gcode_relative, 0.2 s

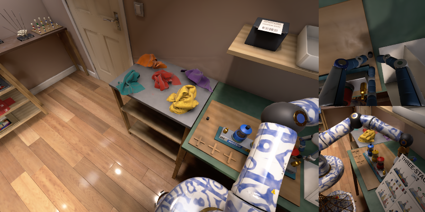R 551 -259 60, -5 -6 -100, -68 -73 8, 27, tips 0 -22 146, 19 11 146, -18 10 146. Base. Camera 4 192 682, 53 34 -78, 54 -84 0

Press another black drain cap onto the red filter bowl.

G91 G1 X0.1 Y-0.1 Z-4.2 A-0.3 B-0.5 C0.0 S27.0
